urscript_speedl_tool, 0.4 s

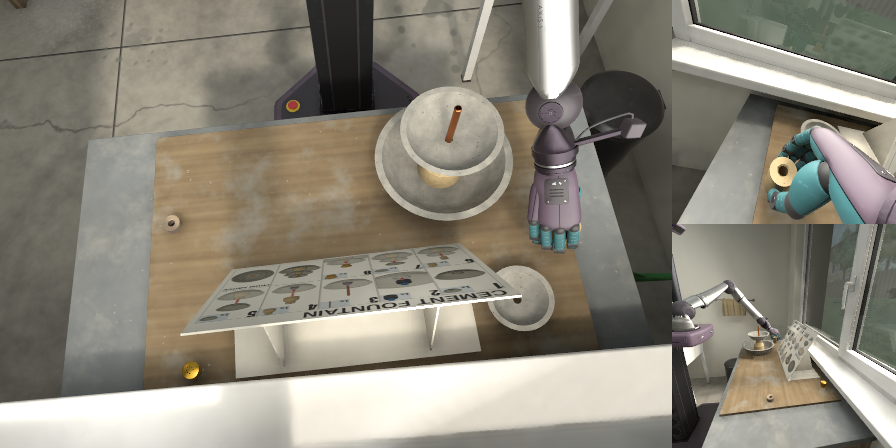R 349 809 279, 35 93 -5, -15 0 -99, 39, tips 15 19 124, 21 73 125, 4 72 126, -13 73 122, -27 75 109. Base. Camera 871, -6 94 34, 100 6 0

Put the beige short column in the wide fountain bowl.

speedl(in_tool([0.000, 0.000, 0.000, 0.00, 0.00, 0.00]), a=5)
rq_move(169)
set_thumb([0.000, 0.005, 0.000])
set_index([0.000, -0.006, 0.000])
set_middle([0.000, -0.004, -0.002])
set_ring([0.000, -0.018, 0.000])
set_little([0.000, -0.017, 0.000])
set_base([0.000, 0.000, 0.000])
